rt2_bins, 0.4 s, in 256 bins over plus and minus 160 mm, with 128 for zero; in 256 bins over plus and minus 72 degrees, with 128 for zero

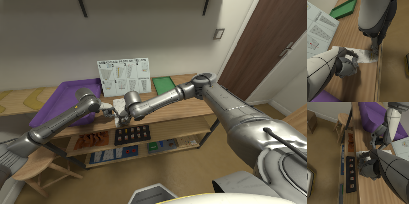R 530 39 29, -16 -22 -96, 57 77 -28, 0, tips 27 86 102, 31 119 131, 6 44 70, -11 40 64. L 609 179 32, -18 23 -96, -59 75 30, 0, tips 27 -84 102, 31 -119 132, 5 -43 69, -10 -41 64. Base. Head -14 44. Camera 130 -20 603, 70 -17 -70, -24 -97 0

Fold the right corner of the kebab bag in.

0 131 131 145 128 128 128 255 128 128 128 128 128 128 128 128 128 128 128 128 130 126 144 128 128 128 255 128 128 128 128 128 128 128 128 128 128 128 128 128 128 128 128 128
